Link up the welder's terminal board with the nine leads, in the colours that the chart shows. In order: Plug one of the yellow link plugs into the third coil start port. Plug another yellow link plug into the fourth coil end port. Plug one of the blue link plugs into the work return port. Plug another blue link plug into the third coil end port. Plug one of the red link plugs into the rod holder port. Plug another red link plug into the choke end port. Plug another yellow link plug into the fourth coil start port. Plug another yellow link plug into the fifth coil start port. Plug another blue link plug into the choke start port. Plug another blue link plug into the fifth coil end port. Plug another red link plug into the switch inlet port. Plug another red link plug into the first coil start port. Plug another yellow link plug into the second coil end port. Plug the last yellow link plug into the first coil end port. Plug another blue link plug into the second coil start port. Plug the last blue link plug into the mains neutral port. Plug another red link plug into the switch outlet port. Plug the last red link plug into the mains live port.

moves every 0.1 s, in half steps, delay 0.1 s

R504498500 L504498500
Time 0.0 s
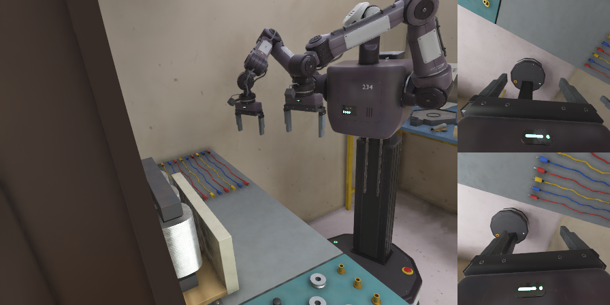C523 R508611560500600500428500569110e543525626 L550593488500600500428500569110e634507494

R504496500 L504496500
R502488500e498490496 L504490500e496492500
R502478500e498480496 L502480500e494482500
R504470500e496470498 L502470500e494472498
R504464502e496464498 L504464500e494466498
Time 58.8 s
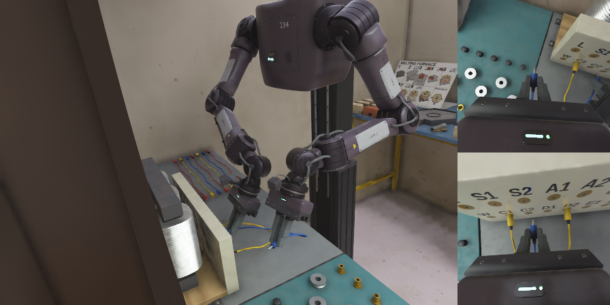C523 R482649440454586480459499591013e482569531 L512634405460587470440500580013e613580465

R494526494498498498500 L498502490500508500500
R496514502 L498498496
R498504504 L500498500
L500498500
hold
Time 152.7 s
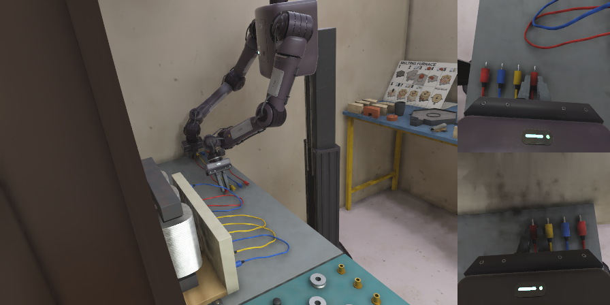C523 R426667644479587545591500542013e498571662 L474667539521587455409500458013e528584525

R486458488500488500500 L478444491500516502500
R482440485500484500500e490486514 L470422487500522500500
R479430483500482500500 L467414483500526498500
R479428479500480500500 L467416481500532500500
R489430470500478500500 L475428481500534500500
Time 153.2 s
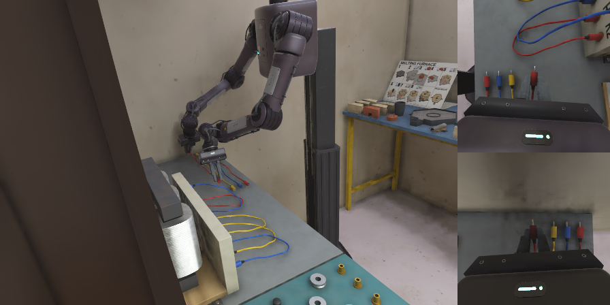C523 R421655641473587542585500553013e498569666 L467651537513587452403500474013e522580511

R501434458502478500500 L483448479500534500500
R514446450502478500500 L489464476500536500500
R528458441500480500500 L491472474500536500500
R536466437500482500500e507514484 L491476474498536500500
R540472437500484500500 L493478476498536500500
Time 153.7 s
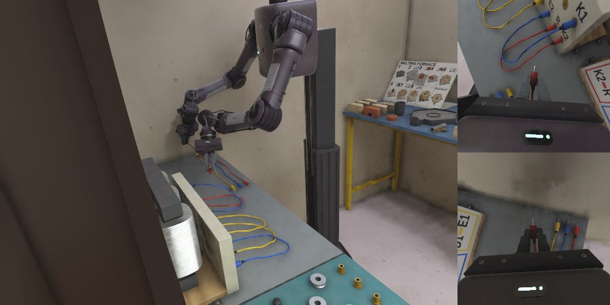C523 R422639629465587536572500570013e501571666 L462637531496587451400500508013e521575496

R540476439500484500500 L493478478500536500500
R544478437500484500500 L493476478500534500500
R542474437500484500500 L493476478500534500500
R542474439500484500500 L493478478500536500500
R542476439500484500500 L495478478500536500500
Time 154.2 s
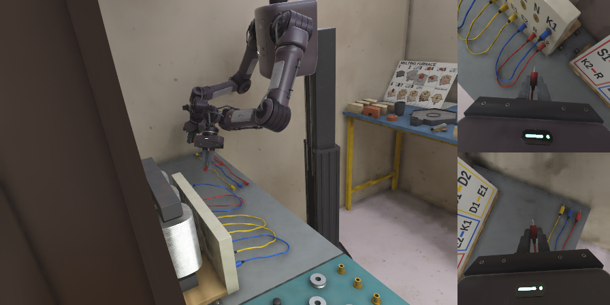C523 R433632611460587529559500581013e506576660 L460631525479587454409500541013e527573486

R542476437502484500500 L495478478500536500500
R538476441500484500500e515518460 L495478480500532502500
R534480451500486500500 L495482484500528502500
R525484465500490500500 L496486490500522500500
R519490477500494500500 L498490494500514500500
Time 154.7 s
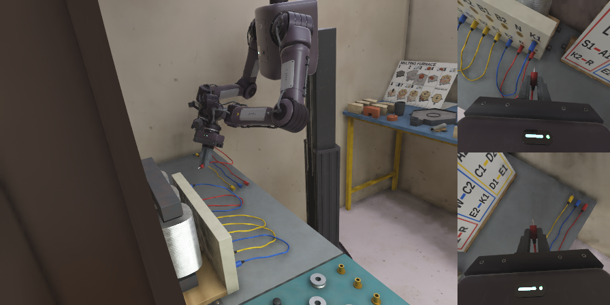C523 R444626595456587523546500589013e512582651 L458626519466587464427500568013e540573480

R510494488 L500494498
R504498496 L502498500498502500500
hold
hold
hold
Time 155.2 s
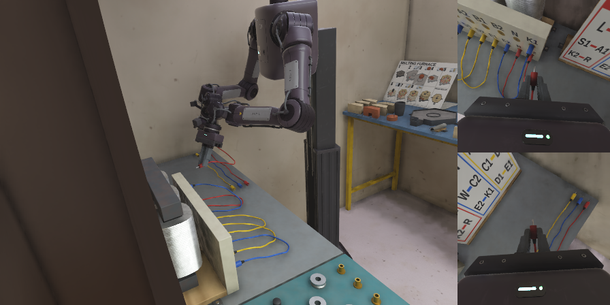C523 R446624591455587522544500590013e513583649 L457624518463586466432500573013e543574480

hold
hold
R502500504 L502498506
R502500506
R502498504500498500500 L502498504
hold
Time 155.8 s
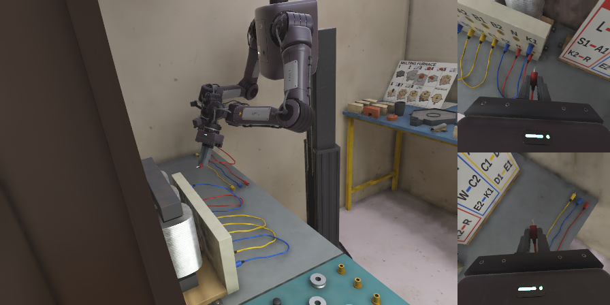C523 R446625592455587522544500590013e513583649 L457624518463586466432500573013e542574480

hold
hold
B500504504
B500514512
B499527521
B499538529
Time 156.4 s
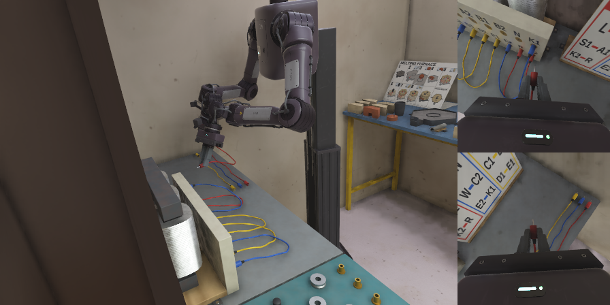C523 R446625589455587521542500591013e512583646 L459624516464586465431501572013e544574477

B498547537
B498552542
B497554544
B497554543
B497551540
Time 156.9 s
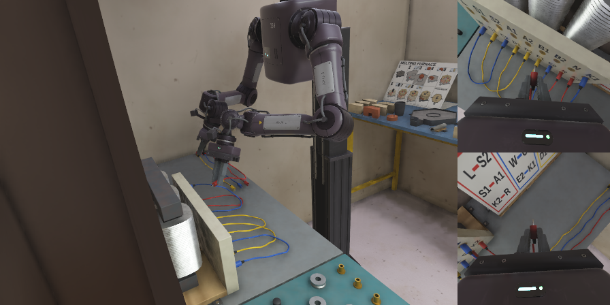C523 R453624545452587515528500596013e510583613 L475625474469587461421500561013e566574451

B498545536
B499536530
R498500506 B499526521
B499514512
hold
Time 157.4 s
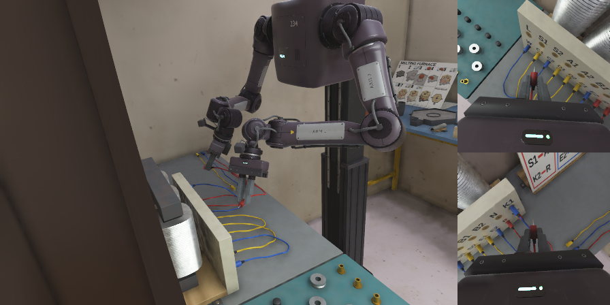C523 R464624509450586509516499599013e511583584 L495625442474587457414500551013e587574430

L498496510
hold
hold
hold
hold
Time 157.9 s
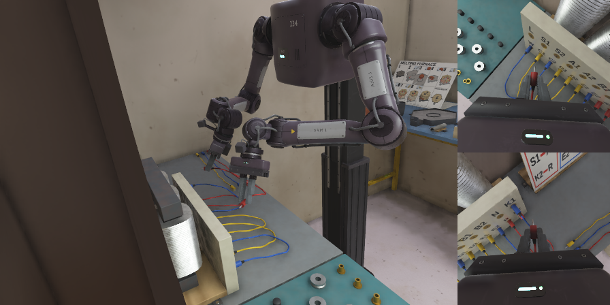C523 R463625509451587508515500599013e511583583 L495624442475586456414501551013e588574429

hold
hold
hold
hold
hold
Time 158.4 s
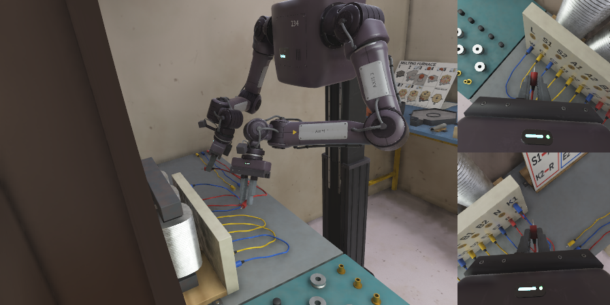C523 R464624508451587508515500599013e511583583 L495624441475587457414500550013e588574429

hold
R507500478500494500500 L508498488500502500500
R514502452500486500500 L513498474500504500500
R520504427500478500500 L519500461500506500500
R525504409500472500500 L522500449500508500500
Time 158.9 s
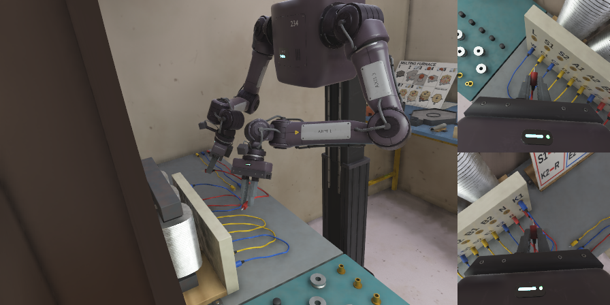C523 R465625503450587505510500599013e508582580 L497624438474587457414500552013e592575431

R527504397498470500500 L524500443500510502500
R529506395498468500500 L526500441498510502500
R529506397498468498500e448454424 L526500441498510500500
R529506395498468498500 L524498441498508500500
R529506395500466498500 L526498439498508500500
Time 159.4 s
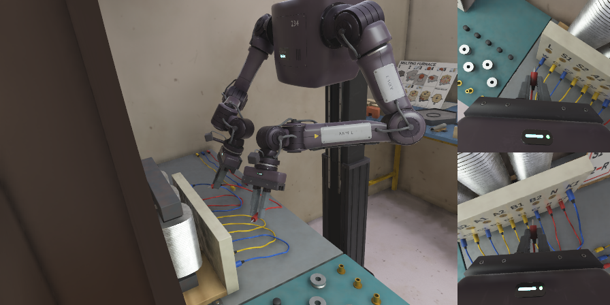C523 R472627475450586491482500598013e495573562 L503625423470587460420500560013e608581450

R527510399500468498500 L526498441498510500500
R515524419498476498500 L524500449500508500500
R502536448498486500500 L519500459500506500500
R493534474498492500500 L511498474
R494526492 L508496486498502500500
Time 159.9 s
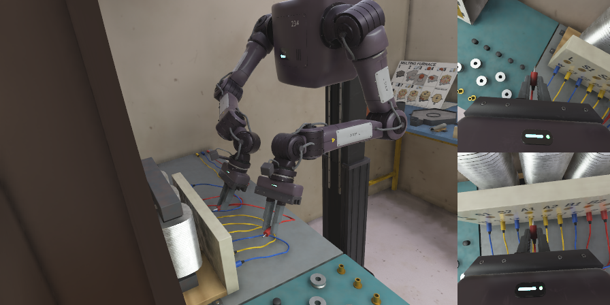C523 R476633451454587480459499591013e491562543 L509625407467587463425500566013e606585472

R498516500 L506498494
R500504502 L504498500
hold
L502498502
hold
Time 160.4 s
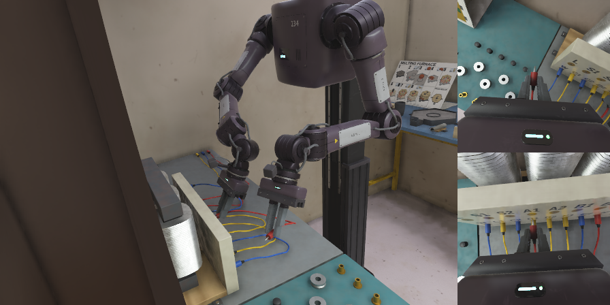C523 R475637449455587479457500591013e491561542 L510625405467587462426501567013e605585474

hold
hold
R496500500498500500500e496490492
R492502496
R488500496
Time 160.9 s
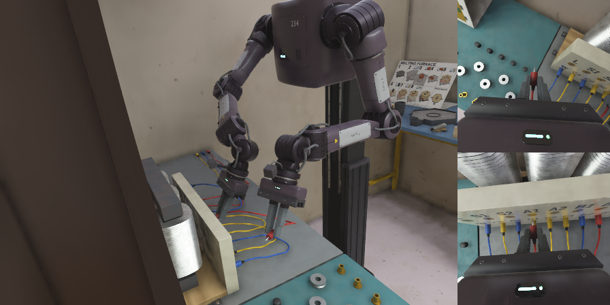C523 R474637449455586478458500591013e490560542 L510625405467587462425501567013e605585474

R488498498
R488496496
R486498494
R478498491
R470496489
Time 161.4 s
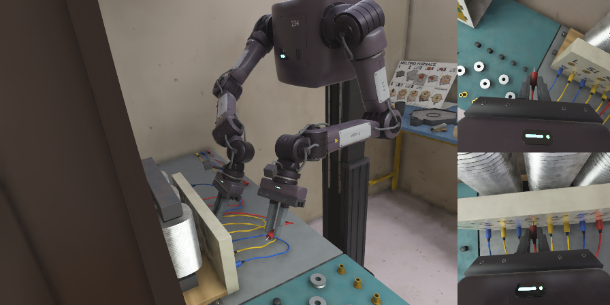C523 R471637447455587479458500591013e490559540 L511625405467586462425501567013e605585474

R472494489
R474494489
hold
R480494493
R492498498
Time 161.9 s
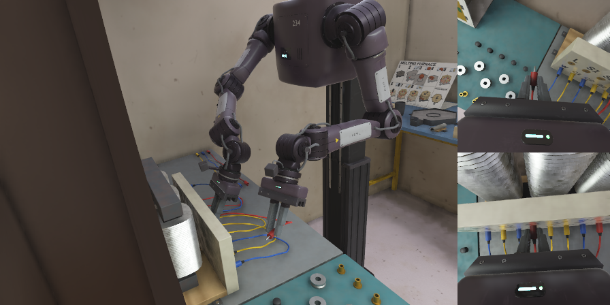C523 R470637446456588480457500590013e491558538 L511625405467586462425500567013e605585473

R504500504
R506500506
hold
hold
R504500504500500500510
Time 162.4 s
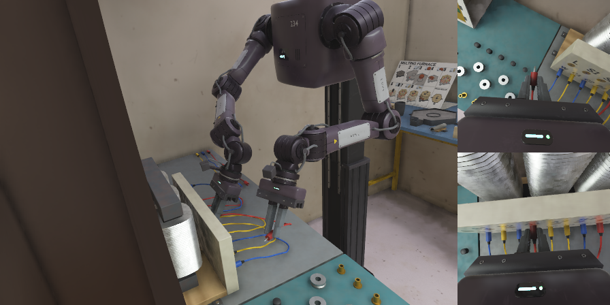C523 R470637446455586478458500591013e490559540 L510625404467587462425501567013e605585473

R504500504500500500509
hold
hold
hold
hold
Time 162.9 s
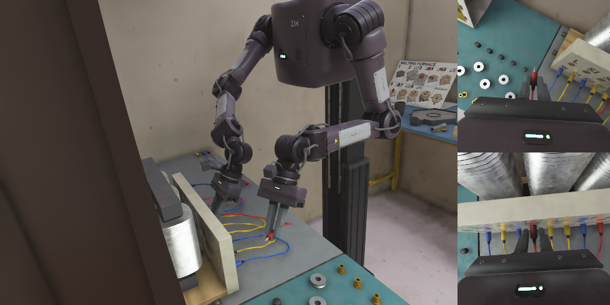C523 R470638446455586478457500591023e490559540 L510625405467587462425501567013e605585474

R504496504 L500498504500502500500
R512482508 L488500514500506500500
R521464517 L477502529500512500500
R525454539500502500500e491512532 L465504545500520500500
R522452561500504500500e491520546 L456506555500524502500
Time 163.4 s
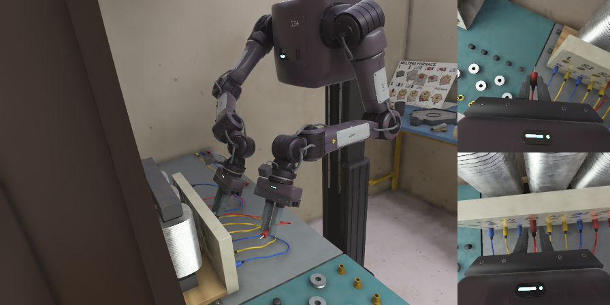C523 R473632449455586478458501591022e490560542 L507626409465587465430501572013e605585474

R509464582500508500500e494528562 L452506562500526502500
R495484596500512500500e498530574 L450506564500528500500
R487494600502512500500e502528578 L448510562500528500500
R487496598502512500500e506526576 L450518556500526500500
R489498586500510500500e506518568 L457528537500520500500
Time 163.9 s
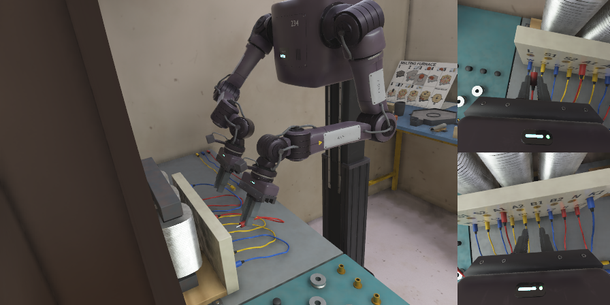C523 R473626473453587482465501594022e488567561 L493629425457587475451500587013e601586473

R492498572500508500500e508512556 L471536517500510500500
R496498552502506500500e507508538 L482532505
R497498532502504500500 L492520498
R501498516 L498510498
R500500508 L502504500
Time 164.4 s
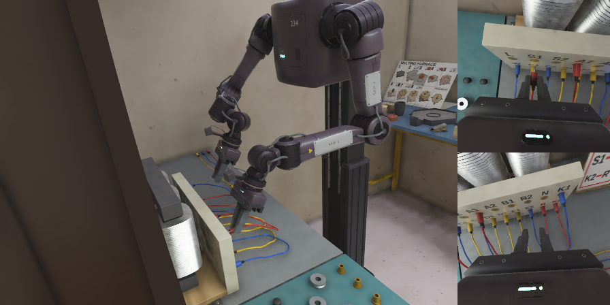C523 R471625487452587485471501596022e490571575 L486637428455587478457500590013e596587471

hold
hold
R502498502
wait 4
R504498500 L502500498
hold
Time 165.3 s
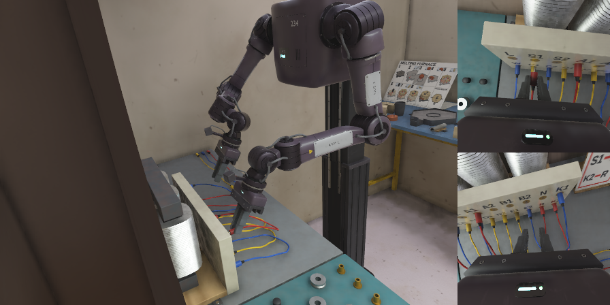C523 R471626488452587485471500596022e490571576 L486637428455587478457500590013e596587471

R502498500
hold
hold
L496498500500502502500
L488498498
L486498496
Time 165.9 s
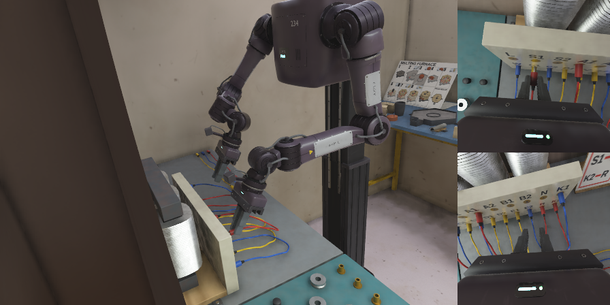C523 R471625487452587485471500596022e491571575 L486637427455586479457500591013e596587471

L488498494
L488498494
L486498494
L480494493
L472494489
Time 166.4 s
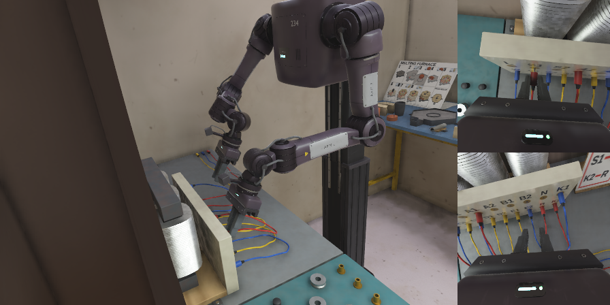C523 R471625487452587485471500596022e491571575 L482637426455587479458500591013e592588470

L472492489
L476492489
L480492491
L482492493
L494496498
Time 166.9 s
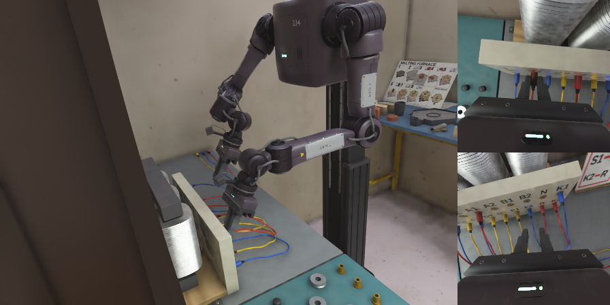C523 R472625488452587485471500596022e490571575 L480637425456588480458500591013e588588469

L504498504
L506498504
L506498506
hold
hold
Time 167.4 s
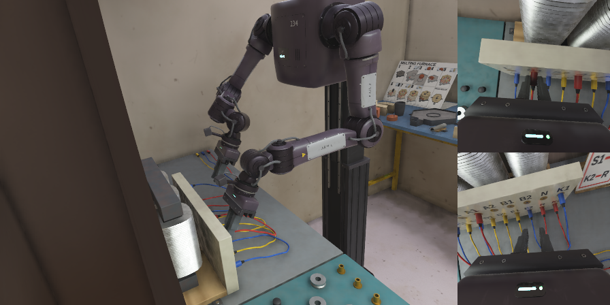C523 R471626487452587485471500596022e490571575 L480638425454586479457500591013e590588469

L504498504500500500510
L504498504500500500509
hold
L506498504
hold
hold
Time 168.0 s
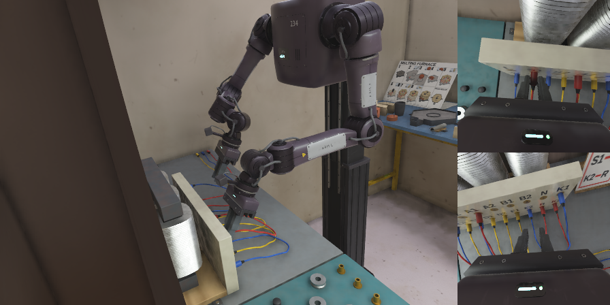C523 R471625487452587485471500596022e491571575 L480638425454586478457500590022e591588470

R500498504500502500500 L502496502
R494498512500506500500e510508508 L512480508
R489498524500512500500e521518517 L522464513
R481496539498518500500e529520525 L531456529500490500500
R476496551500522500500e533522531 L529456545500478500500
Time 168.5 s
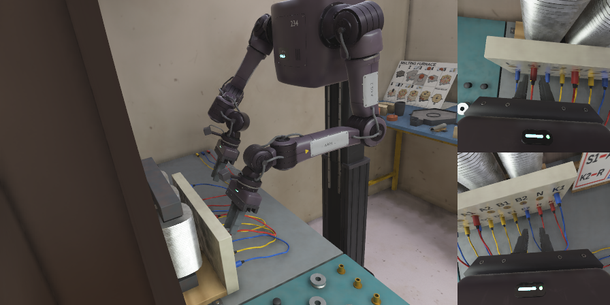C523 R470625490452587488476500597022e494573577 L483633426454586479457500590022e593587471

R474496555500526500500e533518527 L518476555500470500500
R472496555500526502500e529516521 L506500556500466500500
R470498555500526502500e529514519 L502512552502464498500
R470498555500526500500e529512517 L502512552502464498500
R472496555500526500500 L502510556500464500500
